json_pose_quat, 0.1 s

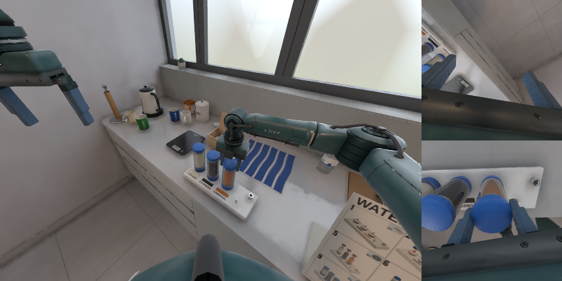R 498 -84 173, 0 0 -100, -47 -88 -1, 56. L 380 316 454, 0 0 -100, 0 100 0, 110. Base. Camera 116 -1 600, 79 -1 -62, -1 -100 0
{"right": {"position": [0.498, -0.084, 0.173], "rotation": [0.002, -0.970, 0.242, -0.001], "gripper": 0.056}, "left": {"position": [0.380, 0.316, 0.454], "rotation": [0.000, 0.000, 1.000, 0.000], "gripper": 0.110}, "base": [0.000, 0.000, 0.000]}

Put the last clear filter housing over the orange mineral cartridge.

{"right": {"position": [0.498, -0.084, 0.175], "rotation": [-0.002, -0.879, 0.477, -0.003], "gripper": 0.046}}
